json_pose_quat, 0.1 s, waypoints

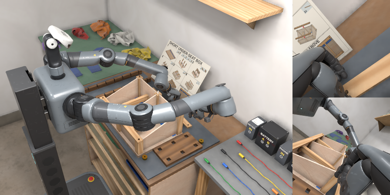R 529 -428 278, -6 31 -95, -6 95 31, 0, tips 24 44 81, 23 47 124, 6 44 75, -13 40 67. L 701 -78 24, -6 1 -100, -100 3 6, 48, tips 17 13 122, 24 -51 123, 6 -53 123, -12 -33 68. Base. Camera -204 -1165 1196, 42 66 -62, 84 -54 1
{"right": {"position": [0.529, -0.428, 0.278], "rotation": [0.023, 0.034, -0.987, -0.158], "gripper": 0.000, "thumb": [0.024, 0.044, 0.081], "index": [0.023, 0.047, 0.124], "middle": [0.006, 0.044, 0.075], "ring": [-0.013, 0.040, 0.067]}, "left": {"position": [0.701, -0.078, 0.024], "rotation": [0.019, 0.695, -0.718, -0.023], "gripper": 0.048, "thumb": [0.017, 0.013, 0.122], "index": [0.024, -0.051, 0.123], "middle": [0.006, -0.053, 0.123], "ring": [-0.012, -0.033, 0.068]}, "base": [0.000, 0.000, 0.000]}

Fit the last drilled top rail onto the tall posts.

{"right": {"position": [0.530, -0.428, 0.278], "rotation": [0.024, 0.034, -0.987, -0.157], "thumb": [0.025, 0.046, 0.081], "index": [0.024, 0.046, 0.124]}, "left": {"position": [0.700, -0.078, 0.021], "rotation": [0.019, 0.695, -0.718, -0.027], "gripper": 0.040, "thumb": [0.015, -0.001, 0.124], "ring": [-0.013, -0.034, 0.068]}}
